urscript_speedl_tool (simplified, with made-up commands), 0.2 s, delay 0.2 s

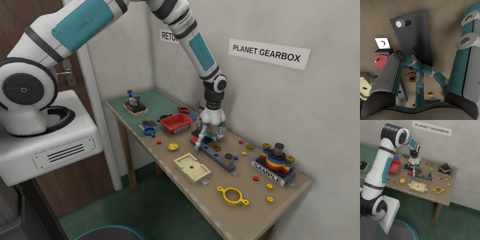R 125 499 699, 0 100 -1, 93 0 -35, 1, tips 0 -7 132, 109 -35 133, 6 7 132, -6 7 132, -109 -36 132. Base. Camera 511, -1 50 86, 100 2 0

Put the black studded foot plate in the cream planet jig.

speedl(in_tool([-0.070, 0.001, -0.119, -0.01, 0.00, 0.07]), a=5)
rq_move(255)
set_thumb([0.000, 0.000, 0.000])
set_index([-0.019, 0.006, 0.013])
set_middle([0.000, 0.000, 0.000])
set_ring([0.000, 0.000, 0.000])
set_little([0.006, 0.003, 0.005])
set_base([0.000, 0.000, 0.00])
